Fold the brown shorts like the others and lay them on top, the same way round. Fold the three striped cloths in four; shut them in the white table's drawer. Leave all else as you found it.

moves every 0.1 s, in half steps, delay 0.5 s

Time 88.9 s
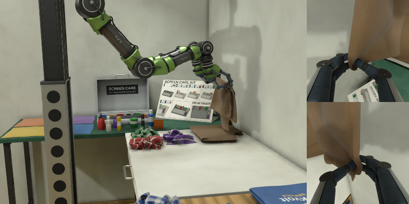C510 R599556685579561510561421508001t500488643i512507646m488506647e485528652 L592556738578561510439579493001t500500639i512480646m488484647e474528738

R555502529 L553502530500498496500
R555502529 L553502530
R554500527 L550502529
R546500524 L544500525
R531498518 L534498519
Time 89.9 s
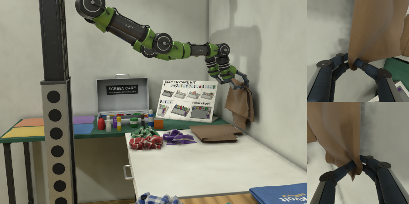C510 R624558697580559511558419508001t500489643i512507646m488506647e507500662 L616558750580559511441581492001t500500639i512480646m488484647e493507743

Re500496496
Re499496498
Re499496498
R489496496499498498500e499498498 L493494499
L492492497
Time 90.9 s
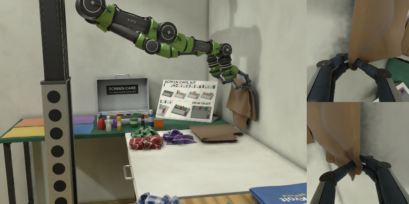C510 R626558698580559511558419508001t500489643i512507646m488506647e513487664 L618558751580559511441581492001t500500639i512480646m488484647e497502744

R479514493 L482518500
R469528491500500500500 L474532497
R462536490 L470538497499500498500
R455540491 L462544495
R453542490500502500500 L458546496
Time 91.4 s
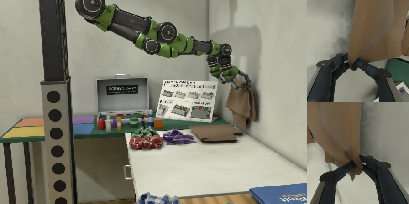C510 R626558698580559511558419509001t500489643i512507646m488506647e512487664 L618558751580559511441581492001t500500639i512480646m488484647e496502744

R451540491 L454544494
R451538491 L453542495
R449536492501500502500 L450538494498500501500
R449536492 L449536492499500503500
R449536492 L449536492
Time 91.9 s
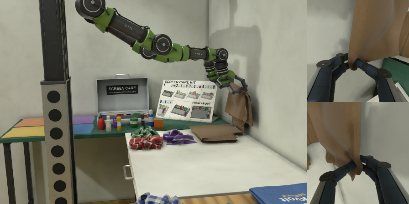C510 R620565697580559511558419508001t500489643i512507646m488506647e506501662 L613565750580559511442581492001t500500639i512480646m488484647e492509744

R449538492 L449538492
R449538492498498501500 L450540494
R450540494 L450540494
R452540493 L453540495
R453540492 L454540494499498503500
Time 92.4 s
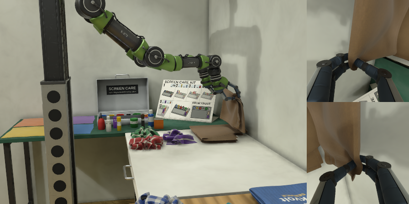C510 R611574696579560511559420507001t500489643i512507646m488506647e497515659 L603574749580559511441580491001t500500639i512480646m488484647e483520743

R453540492501500502500 L454540494
R453542492 L454542494
R454544494 L454542494
R454542494 L454542494500500500500
R454542494498500501500 L454542494
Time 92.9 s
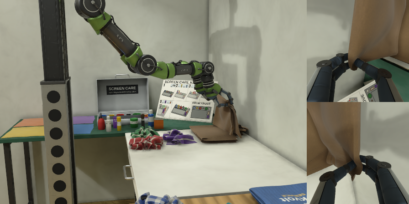C510 R602582694579560511560420508001t500489643i512507646m488506647e488525657 L594582748580560511441580491001t500500639i512480646m488484647e474529742

R454542494 L454542494
R454542494 L454542494499500503500
R454544494499500503500 L454544494
R456544493 L456544493499500503500
R456544493499500503500 L456544493499500503500
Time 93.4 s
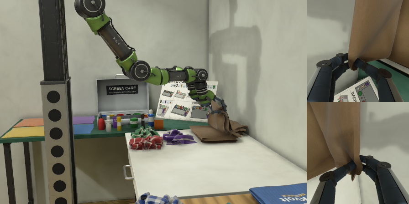C510 R593591693578561511561421508001t500489643i512507646m488506647e480532654 L586591746579561511440579491001t500500639i512480646m488484647e466535742

R456544493 L456544493499500503500
R456544493499498503500 L457544495499500503500
R454544494500498504500 L454544494499500503500
R454542494 L457542495499500503500
R454544494500500504500 L454542494499500503500
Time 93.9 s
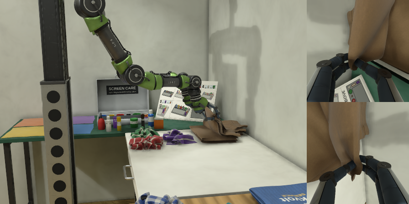C510 R583601692578562510562422508001t500489643i512507646m488506647e473536652 L576602745578562511439579491001t500500639i512480646m488484647e458539741

R454542494 L456542493500500504500
R454542494500500504500 L454544494500500504500
R454540494 L457540495500500504500
R461534493500500504500 L460536496
R468528494 L467528496499498503500
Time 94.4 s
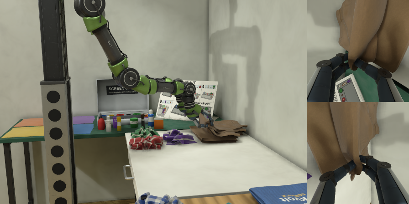C510 R574611691576564511564423509001t500489643i512507646m488506647e467540650 L567611744577564511437577491001t500500639i512480646m488484647e451542741

R480516496 L479518497499498503500
R487510497
hold
hold
hold
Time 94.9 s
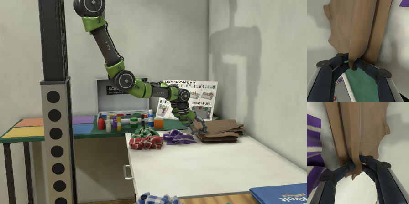C510 R565619689574566510566425508001t500488643i512507646m488506647e461543649 L558620742575566510435576491002t500500639i512480646m488484647e446544741

hold
R495498498t500527485i500477488m500474485 L497496499t500481488i500521491
R495492498t500517491i500488493m500485491 L497492499t500493496i500513495m500516493
R496488497t500498500i500506499m500505498 L497488499t500514503i500500499m500499498
R497486499t500486502i500517500m500518499 L497486499t500528506i500492501m500488500
R496484500t500483503i500518501m500520500 L496484500t500529505i500490501m500486500
R493484499t500484502i500516501m500518500 L493486499t500524503m500486501
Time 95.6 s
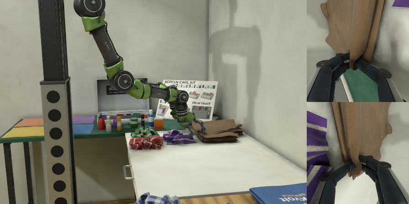C510 R564620689574566510566425508002t500488643i512507646m488506647e460543648 L557621742574566511435575490002t500501640i512480646m488484647e444545741

R490488498t500494501i500507501m500508501 L487492497t500519502m500494501
R488490499t500499500i500501500m500501500 L486494498t500516501m500499500
R486494498t500502500 L483498497t500513501m500501500
R486494498 L481500498t500512501
R486496498 L483500497500502500500
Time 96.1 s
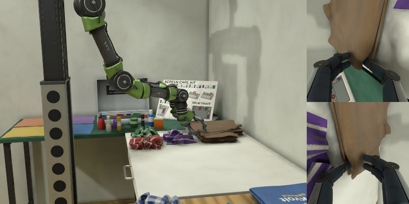C510 R563618689574567510566425509031t500475645i512523646m488523646e459543648 L557618742574566511435575490032t500522644i512473646m488474646e443545741

R484494499 L485494496t500495500
R483496497 L485494496t500490500
R482496496 L483496497
R480490496 L480490496t500494500
R476482496 L476482496
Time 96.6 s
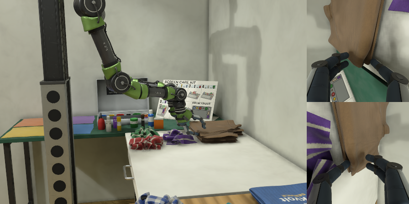C510 R561617689574567510566426509037t500473646i512526646m488527646e457544647 L554618742574567511434575490052t500540646i512471646m488471647e440546741

R466472495 L466472495
R459462494 L459462494
R457454495 L457454495
R459448494 L459448494
R463446494498500501500 L463444494
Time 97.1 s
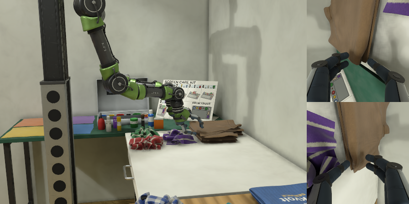C510 R557616688574567510566425509036t500473646i512526646m488526646e454546645 L551617741574566510434575490043t500531646i512471646m488471647e437547741

R468442494 L468442494
R471442492 L470442495
R473440491 L474440493501500502500
R475440490 L475440490
R479438490500498500500 L479438488
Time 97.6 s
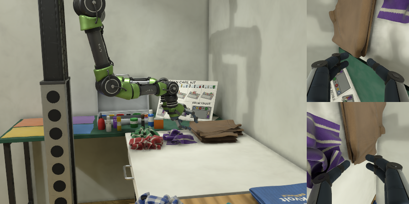C510 R549607687574567510566425509036t500473646i512526646m488526646e446548642 L543608740574566510434575490042t500530646i512471646m488471647e428549741

R484438490 L481438489
R487438491 L486438489
R491444491 L491444491
R494456492 L495456494
R496472496 L496472496
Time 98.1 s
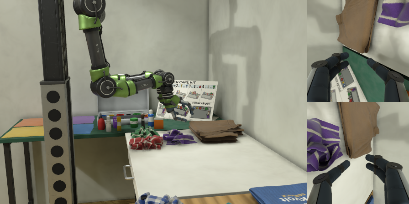C510 R544595686573567510566426509036t500473646i512526646m488526646e440549639 L537596739573567510434574491042t500530646i512471646m488471647e422549741

R496486497498500501500 L496486497
hold
hold
hold
hold
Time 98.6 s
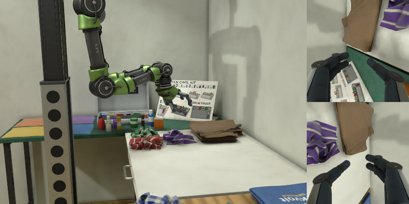C510 R542584684573567511567426510036t500473646i512526646m488526646e439549638 L535585737573567510433574491042t500530646i512471646m488471647e421549741

hold
L500500500
L502500499
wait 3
L497500499
R498508501e503510501 L497510499e503510501
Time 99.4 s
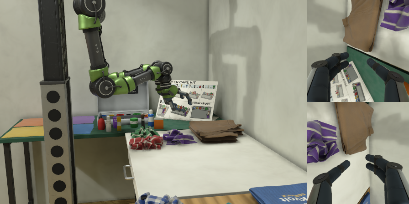C510 R542583684573568510567426510036t500473646i512526646m488526646e439549638 L535584737573567510434574491042t500530646i512471646m488471647e421549741

R498524501e503526501 L497526499e503526501
R498544501e500542500 L498544501e503542501
R499558498e500550500 L498558501e502550499
R499562498e500554500 L498562501e500552500
R499558498e500554500 L497558499e500554500
R497554499e500554500 L497554499e502554499
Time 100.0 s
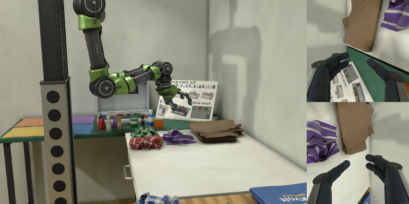C510 R542584684573568510567426510036t500473646i512526646m488526646e439549638 L535585737573567510433574491042t500530646i512471646m488471647e422550741

R497544499e503554501 L497544499e504554500
R497528499e503542501 L497528499e506542499
hold
L500500500500502500500
hold
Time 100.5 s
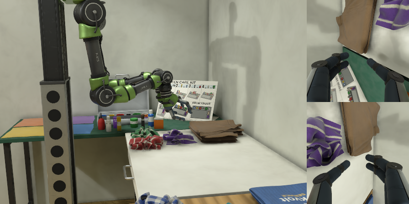C510 R542596684573568510567426510036t500473646i512526646m488526646e439559638 L535597737573567510434574491042t500530646i512471646m488471647e421559741

R498500501
L497500499
hold
R497498499503502501500t500501500 L497500499501502502500t500494499i500504500m500505500
R491498496506506504500t500509498i500494499m500494499 L496500497506506504500
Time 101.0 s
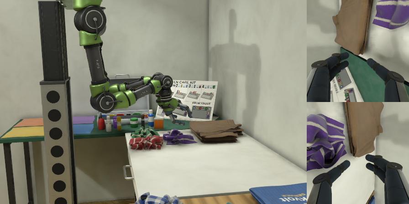C510 R542600683573568510567426510036t500473646i512526646m488526646e439567638 L535601737573567510433574491042t500530646i512471646m488471647e422567741

R483498493508510507500t500501500i500499500m500499500 L496500496513512507500t500495500i500504500m500505500
R478500491513514512500t500510497i500492498m500492498 L496500493520520513500t500499500i500500501m500501500
R477500489516518514500t500498501i500500501m500499501 L500500491523526515500t500492498i500506499m500506499
R476502487517520516500i500500501 L504500489527528518500t500499500i500501500m500501500
R475502486517522516500m500502501 L504502487527530518500t500493498i500506498m500506498
R473502487516522519500 L506502486527530518500t500503501i500500501m500499500
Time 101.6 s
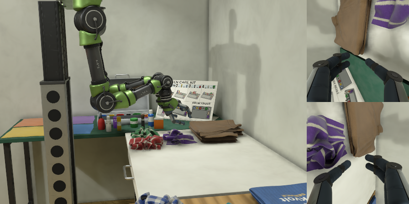C510 R541600683572568510568427508030t500477645i512524646m488524646e439566638 L535602736573568509432573494034t500525645i512474646m488475646e422567741

R473502487516522519500 L505502484526530521500
R472500489516522519500 L507500483526530521500m500497501
R472500489517522516500 L508502480524532521500
R471500492517522516500 L510502479523532520500
R471500492514522515500 L509502478521532521500
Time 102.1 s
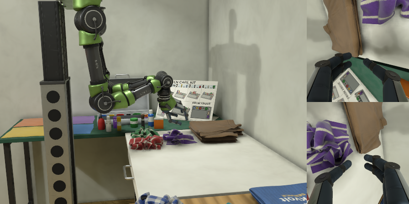C510 R536601681566575509575435491029t500476646i512523647m488523647e438567637 L536602734566574509426564519024t500520644i512478646m488479645e427566740

R470498495514522515500 L510502475519534520500
R471498496512520514500 L511502472517534521500
R472498498512520514500 L510504470517536521500
R470500499512522514500 L512504470515536521500
R470500499512522514500 L511506468514536520500
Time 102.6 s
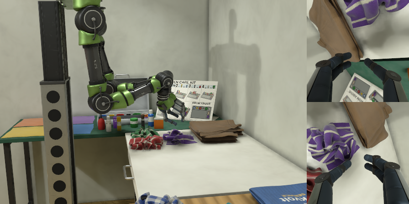C510 R531601679557581508580447471030t500476646i512523647m488523647e436567636 L537603731557582509425547547030t500524645i512477647m488477646e435565737

R469498500512522514500 L513506469512536519500
R468498498512520514500 L513508469512538519500
R466500499510520515500 L514510470512538519500
R466502499510520515500 L514510470512538519500
R466502499507520514500 L513512471512538519500
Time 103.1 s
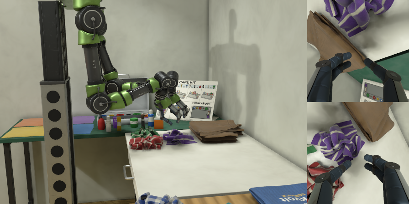C510 R525602678550587507579459454030t500476646i512523647m488523647e434567634 L540604725545589506434529569030t500524645i512477647m488477646e443562734

R468502498507520514500 L513512471511540517500
R467504496505520515500 L512514474509540518500
R465504497507520514500 L514514475508540516500
R467504496504520513500 L514516475508540516500
R468502498504520513500 L514516475508540516500
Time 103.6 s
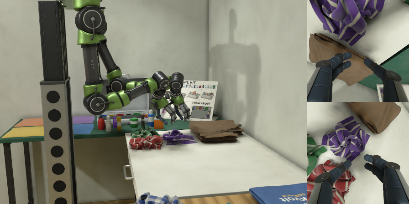C510 R518602678541591507575471440030t500476646i512523647m488523647e431567633 L543607718534594503452514587030t500524645i512477647m488477646e450559730

R470502497504520513500 L513518476508540516500
R470504497504518512500 L513518478507540514500
R471504496504518512500 L511520481505540515500
R474504497503516510500 L509516482504534512500
R481502498502512508500 L504512487503526510500
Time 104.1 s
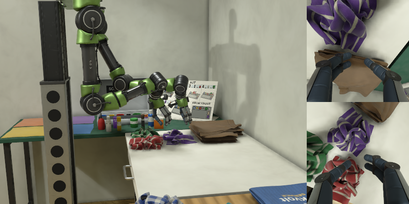C510 R511603677532594505567481429030t500476646i512523647m488523647e427567632 L546610713522598501478503598030t500524645i512477647m488477646e456556726

L503506492
hold
hold
hold
hold
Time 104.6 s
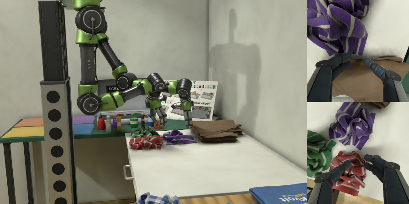C510 R506604676525597504559488420030t500476646i512523647m488523647e424567630 L548614708511599501506498600030t500524645i512477647m488477646e461553723

hold
L496498502
hold
R496500502
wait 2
R498498501
hold
L498502501
L499508503
L499516503498502501500
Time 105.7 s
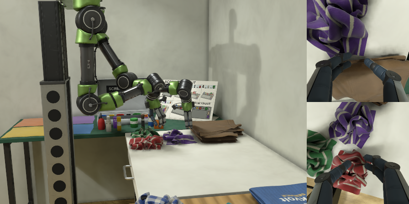C510 R505604676524597504558489419030t500476646i512523647m488523647e423567630 L548615708510600501510498599030t500524645i512477647m488477646e461552722

L502526504497504504500
L502534504
L502536504496504504500
L502538504
L504536503496504504500
L504536503
L501530502497502504500
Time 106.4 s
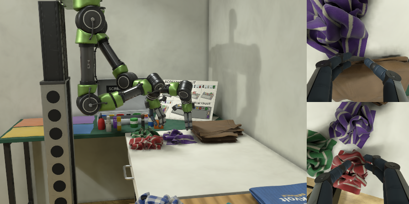C510 R505604676524597504558489419030t500476646i512523647m488523647e423567630 L549617708509600500511499599030t500524645i512477647m488477646e462552723

L499524503496502502500
hold
hold
L498500501500500500500
hold
